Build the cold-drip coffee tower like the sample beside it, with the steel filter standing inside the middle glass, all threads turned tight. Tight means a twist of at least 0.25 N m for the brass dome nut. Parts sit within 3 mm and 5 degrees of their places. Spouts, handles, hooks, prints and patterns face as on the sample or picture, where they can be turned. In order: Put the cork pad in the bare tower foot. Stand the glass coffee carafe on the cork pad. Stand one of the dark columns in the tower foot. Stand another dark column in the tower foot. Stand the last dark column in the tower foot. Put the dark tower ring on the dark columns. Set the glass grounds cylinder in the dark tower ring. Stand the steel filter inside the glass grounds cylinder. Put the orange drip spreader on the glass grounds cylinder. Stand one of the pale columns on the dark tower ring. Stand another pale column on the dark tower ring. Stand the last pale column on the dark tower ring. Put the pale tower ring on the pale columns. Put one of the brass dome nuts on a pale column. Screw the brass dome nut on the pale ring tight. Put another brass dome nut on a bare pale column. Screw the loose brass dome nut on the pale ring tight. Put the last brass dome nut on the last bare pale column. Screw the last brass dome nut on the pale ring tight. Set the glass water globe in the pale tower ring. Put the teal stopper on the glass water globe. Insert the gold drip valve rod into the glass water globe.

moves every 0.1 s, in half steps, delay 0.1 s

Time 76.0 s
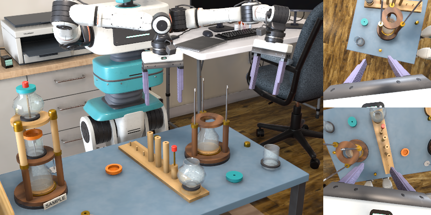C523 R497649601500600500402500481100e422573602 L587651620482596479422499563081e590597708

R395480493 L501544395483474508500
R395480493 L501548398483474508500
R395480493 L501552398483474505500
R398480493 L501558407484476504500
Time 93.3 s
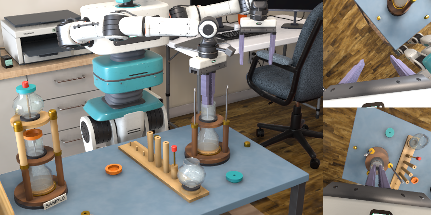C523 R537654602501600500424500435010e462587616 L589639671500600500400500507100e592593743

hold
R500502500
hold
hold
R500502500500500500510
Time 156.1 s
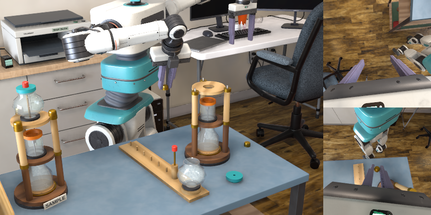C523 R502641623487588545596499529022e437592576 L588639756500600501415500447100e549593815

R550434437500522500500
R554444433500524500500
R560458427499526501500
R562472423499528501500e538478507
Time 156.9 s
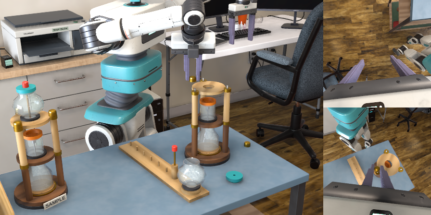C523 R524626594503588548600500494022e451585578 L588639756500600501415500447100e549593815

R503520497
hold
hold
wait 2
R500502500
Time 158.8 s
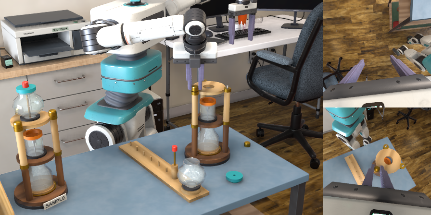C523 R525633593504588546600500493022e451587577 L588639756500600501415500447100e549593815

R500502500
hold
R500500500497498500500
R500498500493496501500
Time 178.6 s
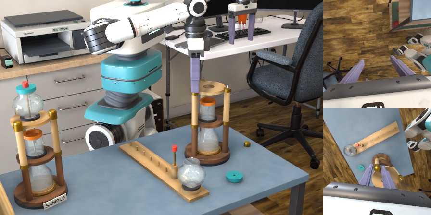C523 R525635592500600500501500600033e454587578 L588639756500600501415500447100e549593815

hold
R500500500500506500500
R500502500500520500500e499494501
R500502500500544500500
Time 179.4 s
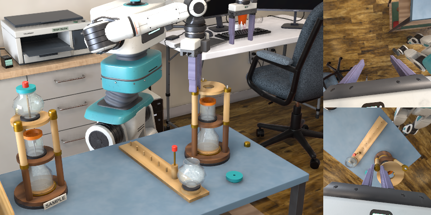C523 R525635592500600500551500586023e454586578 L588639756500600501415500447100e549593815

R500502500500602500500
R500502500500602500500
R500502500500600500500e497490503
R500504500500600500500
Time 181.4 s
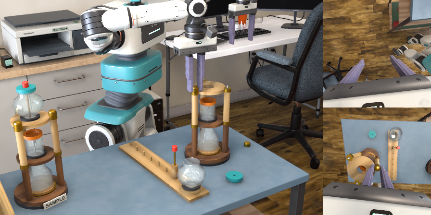C523 R525635592500600500404500470023e451577581 L588639756500600501415500447100e549593815

R500502500500602500500
R500502500500602500500
R500502500500600500500
R500502500500592500500e499484507
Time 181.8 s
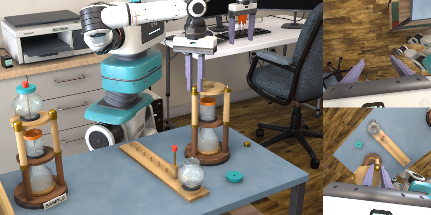C523 R525635592500600500411500545023e451574582 L588639756500600501415500447100e549593815

R500500500500576500500
R500500500500550500500
R500500500500522500500
hold
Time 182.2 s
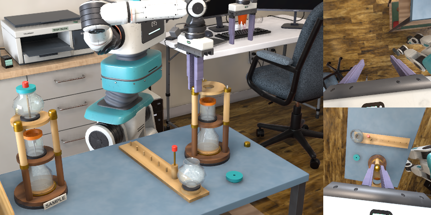C523 R525635592500600500449500586023e450572583 L589639756500600501415500447100e549593815

hold
R500500500500500500510
hold
hold
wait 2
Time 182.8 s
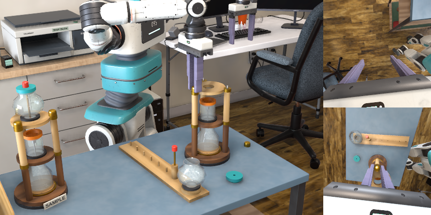C523 R525635592500600500451500587033e450572583 L588639756500600501415500447100e549593815

hold
R500500500500498500500
R500500500500486500500
R500500500500470500500
R500500500500440500500
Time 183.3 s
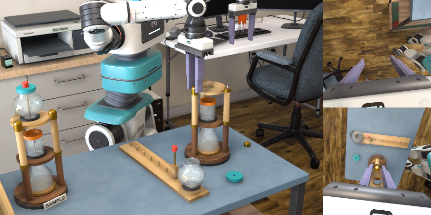C523 R525635592500600500444500583033e450572583 L588639756500600501415500447100e549593815

R500500500500412500500
R501500501500400500500
R500500500500398500500e503506497
R500500500500398500500
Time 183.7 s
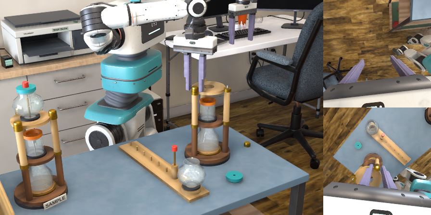C523 R525635592500600500405500532033e451575581 L588639756500600501415500447100e549593815

R500500500500398500500
R500500500500398500500
R500500500500398500500e500508497
R500500500500398500500
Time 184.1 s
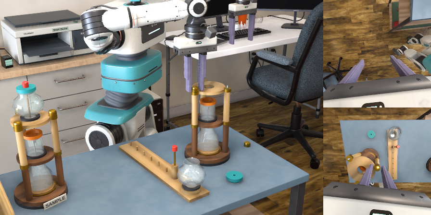C523 R525635592500600500410500456033e452577580 L589639756500600501415500447100e549593815

R500500500500398500500
R501500499500398500500
R500500500500398500500e500506497
R500500500500398500500
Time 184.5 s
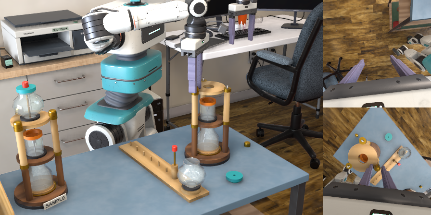C523 R525635592499600500467500405033e452579580 L588639756500600501415500447100e549593815

R500500500500396500500
R500502500500396500500e501506499
R500500500500398500500
R500498500500398500500
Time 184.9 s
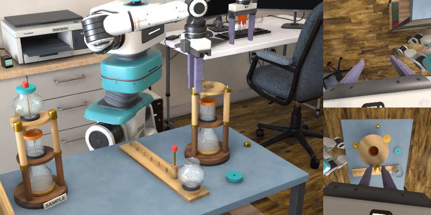C523 R525635592500600500544500410033e453581579 L589639756500600501415500447100e549593815

R500500500501398501500
R500500500500398500500e501506499
R500500500500398500500
R500500500500398500500
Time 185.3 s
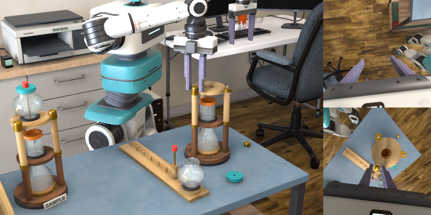C523 R525635592500600500595500467033e453583579 L589639756500600501415500447100e549593815

R500500500500398500500e501504499
R500500500500398500500
R500500500500398500500
R500500500500398500500
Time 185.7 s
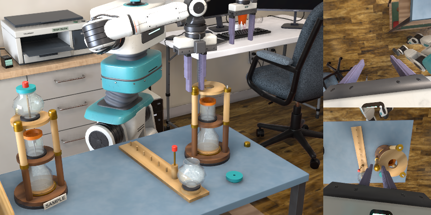C523 R525635592500600500590500543033e453584578 L589639756500600501415500447100e549593815

R500500500499396501500e503502500
R500500500499396501500
R500500500500400500500
R500500500500416500500
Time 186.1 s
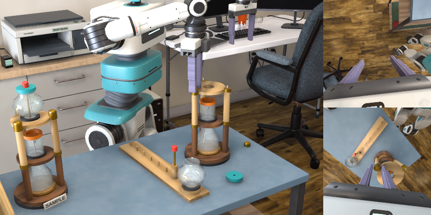C523 R525635592500600500533500594033e454585578 L588639756500600501415500447100e549593815

R500500500500436500500
R500500500500464500500
R500500500500488500500
hold
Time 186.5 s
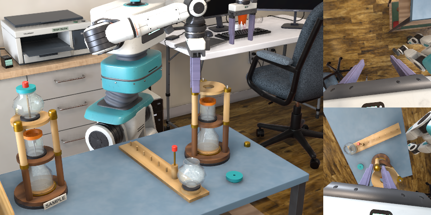C523 R525635592500600500494500600033e454587578 L589639756500600501415500447100e549593815

R500500500500500500467
hold
hold
hold
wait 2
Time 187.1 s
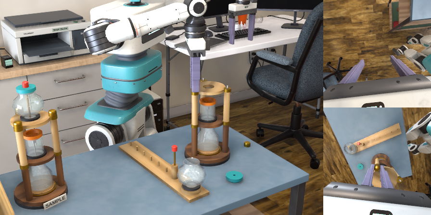C523 R525635592500600500493500600022e454587578 L589639756500600501415500447100e549593815

R500500500500504500500
R500502500500514500500e499492501
R500502500500530500500
R500502500500562500500
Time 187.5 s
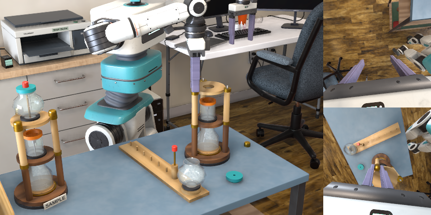C523 R525635592500600500498500600022e454586578 L588639756500600501415500447100e549593815

R500504500500592500500
R500504500500604500500
R500506500500606500500e497490503
R500506500501606501500
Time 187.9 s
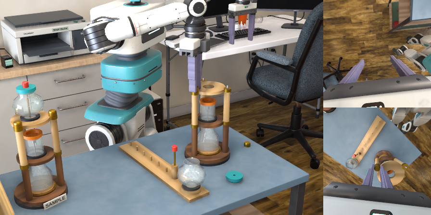C523 R525635592500600499556500583022e454586578 L588639756500600501415500447100e549593815

R500506500501606501500
R500508500500606500500
R500508500500606500500e496492501
R500508500500606500500e497490503
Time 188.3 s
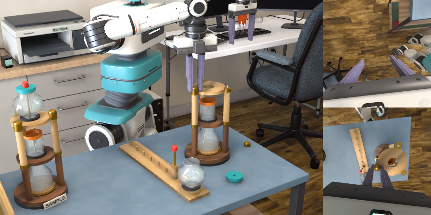C523 R525635592500600499599500516022e453584578 L588639756500600501415500447100e549593815

R501508501500606500500e496494501
R501508501501606499500e496496501
R501508501501606499500e496494501
R501508501500606500500e496494501
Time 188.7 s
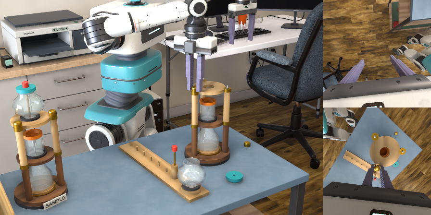C523 R525635592500600500580500440022e453582579 L588639756500600501415500447100e549593815

R501508501500606500500e499494501
R501508501500606500500e496496501
R501508501501604499500e496494501
R501508501501588499500
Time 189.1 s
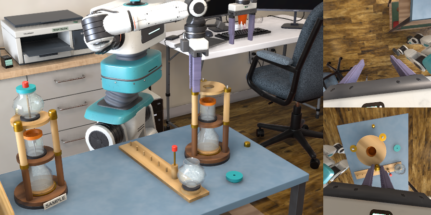C523 R525635592500600500512500401022e452580579 L588639756500600501415500447100e549593815

R501508501500568500500
R501508501501538501500
hold
hold
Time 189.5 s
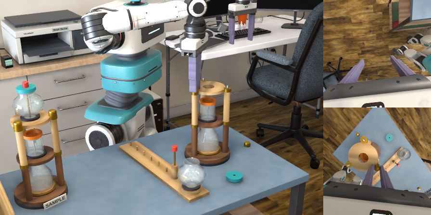C523 R525635592500600500462500408022e452579580 L588639756500600501415500447100e549593815

R500508500500530500500
R501508501500560500500
R501508501500570500500
R501508501500566500500e497492503
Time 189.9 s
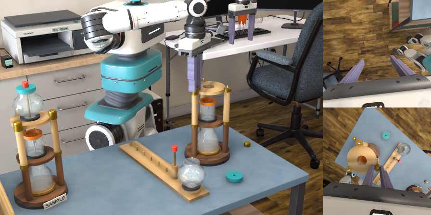C523 R525635592500600500441500419022e452579580 L588639756500600501415500447100e549593815

R500508500500542500500
hold
hold
hold
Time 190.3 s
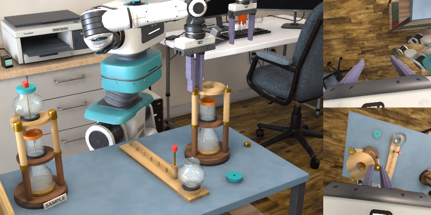C523 R525635592500600500419500442022e452577580 L588639756500600501415500447100e549593815

R500508500501530499500
R500508500501560499500
R500508500501570501500
R500508500501566501500
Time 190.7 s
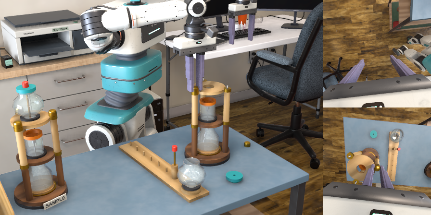C523 R525635592501600500408500462021e451577580 L588639756500600501415500447100e549593815

R500508500500542500500
hold
hold
hold
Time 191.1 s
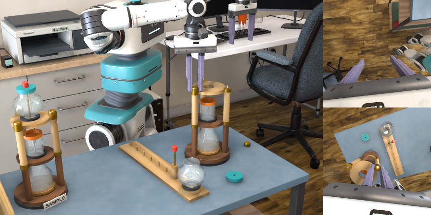C523 R525635592500600500400500493021e451577581 L588639756500600501415500447100e549593815

R500508500501530501500e499492504
R500508500500560500500
R500508500500570500500
R500508500500566500500
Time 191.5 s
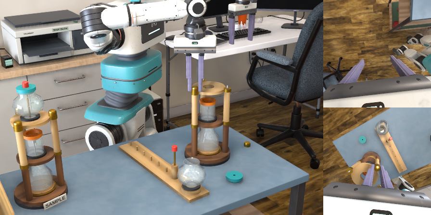C523 R525635592500600500401500516021e451575581 L588639756500600501415500447100e549593815

R500508500500542500500
hold
hold
hold
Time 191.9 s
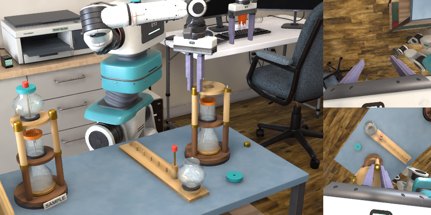C523 R525635592500600500411500546021e451575582 L588639756500600501415500447100e549593815

R500508500500530500500
R500508500501562499500
R500508500501572499500e497492503
R500508500500566500500e499488504
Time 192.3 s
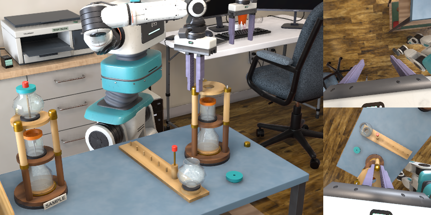C523 R525635592501600500424501565021e451574582 L588639756500600501415500447100e549593815

R500508500501540501500e500494503
R500508500501514501500
hold
hold
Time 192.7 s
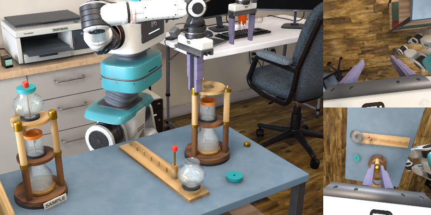C523 R525635592501600500448500586021e451573582 L588639756500600501415500447100e549593815

R500504500
R500500500500500500511
hold
hold
hold
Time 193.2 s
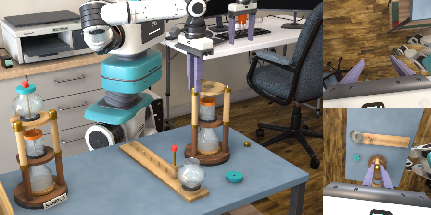C523 R525635592501600500448500586025e450572582 L589639756500600501415500447100e549593815

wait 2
R500500500500498500500
R500500500500488500500
R500500500500472500500
R500500500500444500500
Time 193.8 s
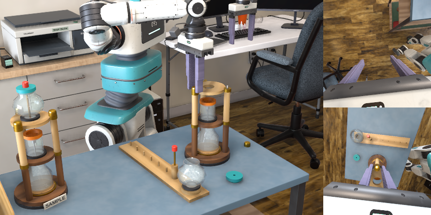C523 R525635592501600500445500584032e451573582 L589639756500600501415500447100e549593815

R500500500500418500500
R500500500500408500500
R500500500500408500500e503506497
R500500500500422500500
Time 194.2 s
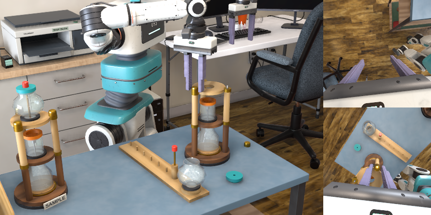C523 R525635592500600500409500542032e451575581 L589639756500600501415500447100e549593815

R500500500500440500500
R500500500500466500500
hold
hold
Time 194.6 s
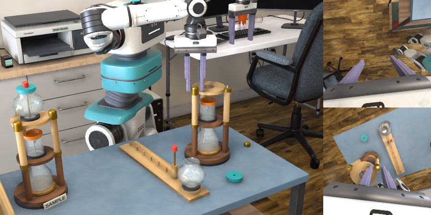C523 R525635592500600500400500498032e451576581 L589639756500600501415500447100e549593815

R500500500500500500468
hold
hold
hold
hold
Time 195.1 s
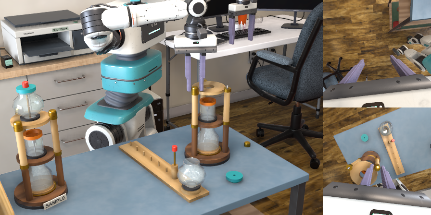C523 R525635592500600500400500497023e451576581 L588639756500600501415500447100e549593815

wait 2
R500504500
R500506500500506500500
R500508500500530500500
R500508500500552500500
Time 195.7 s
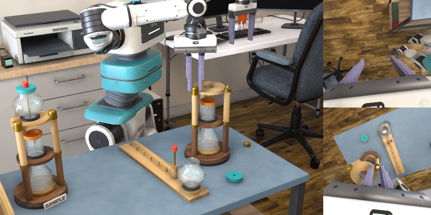C523 R525635592500600500400500502022e451576581 L588639756500600501415500447100e549593815

R500506500500540500500
hold
hold
R500506500500532500500
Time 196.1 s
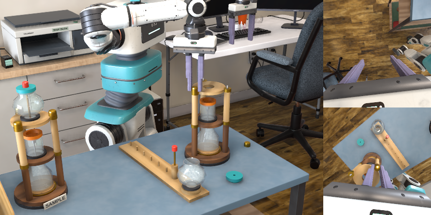C523 R525635592501600500403501524021e451576581 L588639756500600501415500447100e549593815

R500506500500556500500e499490504
R500506500501540501500
R500506500501516501500
hold
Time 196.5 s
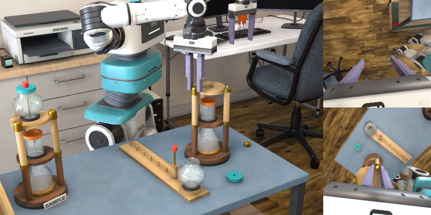C523 R525635592500600500412500548021e451574582 L588639756500600501415500447100e549593815

R500506500500502500500
hold
R500506500500506500500
R500506500500534500500
R500506500500560500500
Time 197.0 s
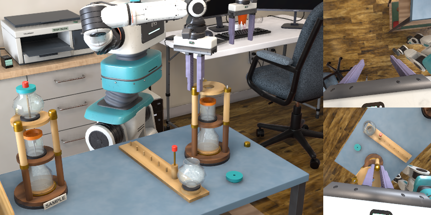C523 R525635592500600500415500552021e451574582 L588639756500600501415500447100e549593815

R500506500500546500500
hold
hold
hold
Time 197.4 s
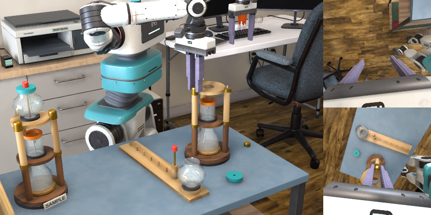C523 R525635592501600500430501571022e451574582 L588639756500600501415500447100e549593815

R500504500
R500502500500500500510
R500500500
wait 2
R500498500
R500486500
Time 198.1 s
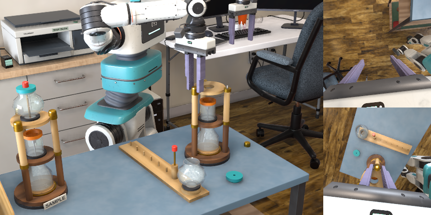C523 R525635592501600500430501571032e451574582 L588639756500600501415500447100e549593815

R503470503
R513458507
R530456516500502500518
R556470529
